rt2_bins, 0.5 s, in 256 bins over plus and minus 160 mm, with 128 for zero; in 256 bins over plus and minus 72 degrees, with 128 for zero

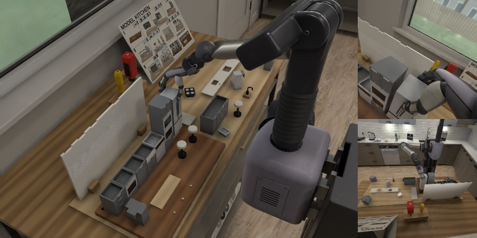R 490 -240 219, 0 40 -92, 100 0 0, 49, tips 12 8 105, 18 69 105, 4 70 105, -10 70 102. Base. Camera -6 547 993, 37 -62 -69, -88 -48 -4

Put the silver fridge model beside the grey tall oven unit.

0 129 136 121 127 128 128 148 128 128 128 128 128 128 128 128 128 128 128 128 128 128 128
